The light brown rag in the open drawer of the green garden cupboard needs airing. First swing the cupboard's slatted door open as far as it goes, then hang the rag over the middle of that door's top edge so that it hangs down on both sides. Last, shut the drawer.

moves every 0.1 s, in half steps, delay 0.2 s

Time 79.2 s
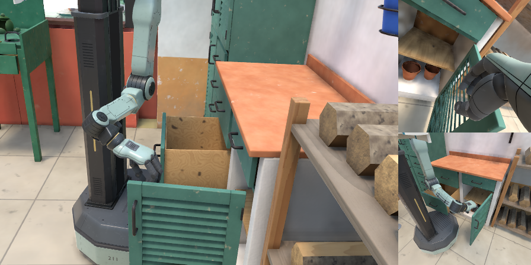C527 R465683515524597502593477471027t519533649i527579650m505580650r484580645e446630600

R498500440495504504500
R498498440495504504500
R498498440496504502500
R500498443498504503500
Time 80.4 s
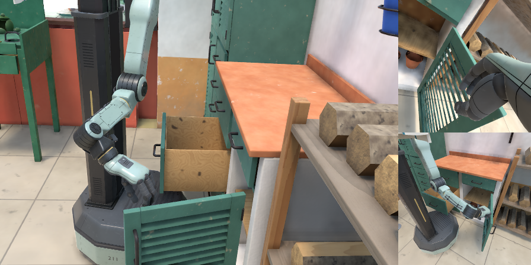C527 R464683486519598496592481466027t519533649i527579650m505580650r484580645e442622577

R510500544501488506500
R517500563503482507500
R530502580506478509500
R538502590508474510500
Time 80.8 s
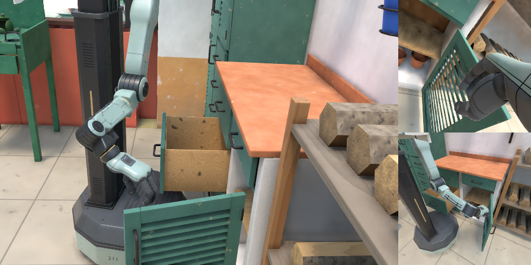C527 R464683491516599498594484471027t519533649i527579650m505580650r484580645e443624580

R544504594508472510500
R549504595506472509500
R549504595506474509500
R549502595506474509500
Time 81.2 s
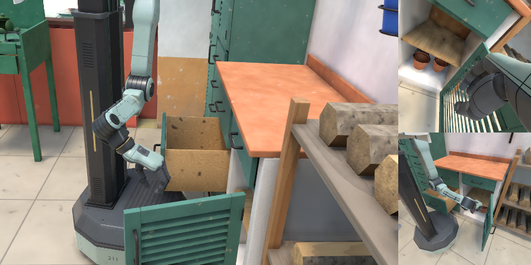C527 R472683511509600504599492488027t519533649i527579650m505580650r484580645e448628592

R550502593506474509500
R550504593506472509500
R549504595506472506500
R549504595506474506500
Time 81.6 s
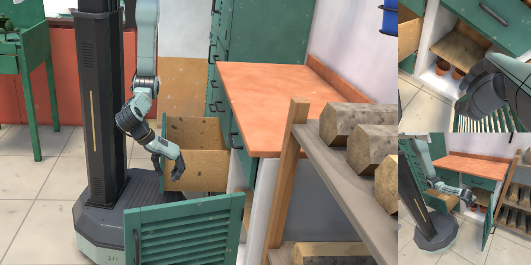C527 R482684532500600508600499508027t519533649i527579650m505580650r484580645e452631605

R549504595506472506500
R548504597504472505500
R545504597504472505500
R542506598504470505500
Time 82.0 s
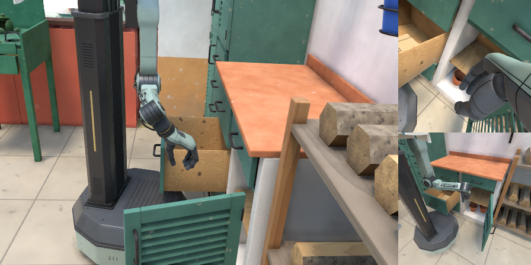C527 R492685553492599511596505529027t519533649i527579650m505580650r484580645e452632617

R539506598505470503500
R539508598503470502500
R537510599503470502500
R533512597503470502500
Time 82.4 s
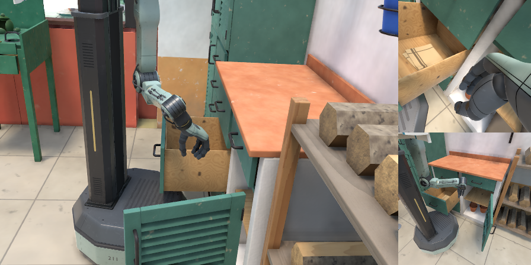C527 R501686574485598510586509550027t519533649i527579650m505580650r484580645e449631626

R531514593502472501500
R527516588503474499500
R524522582503474499500
R519526578503476499500
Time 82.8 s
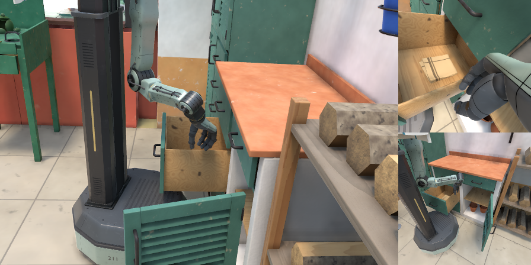C527 R508688595479598506572511568027t519533649i527579650m505580650r484580645e442631630

R515530569503478499500
R512532560501482498500
R509538558499482497500
R505546563499480497500
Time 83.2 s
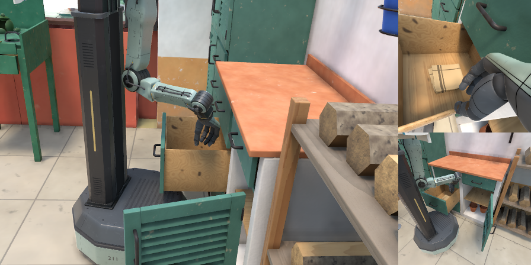C527 R512694612477597502558512581027t519533649i527579650m505580650r484580645e438630628

R502552568499480497500
R500556571499480494500
R497556569497480493500
R494554565497482493500
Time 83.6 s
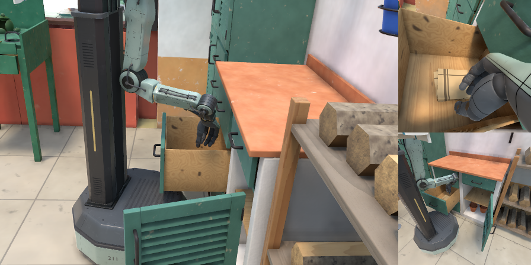C527 R513703625478597497545513588027t519533649i527579650m505580650r484580645e436630624

R492558566498482492500
R488562571496480491500
R488564575496478491500
R490564576498478489500
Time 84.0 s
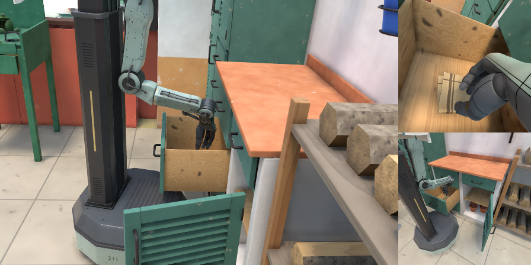C527 R511715640482598491532515594027t519533649i527579650m505580650r484580645e434630620

R490560572498480489500
R492554566498480492500
R494548562498482492500
R495544556498484492500
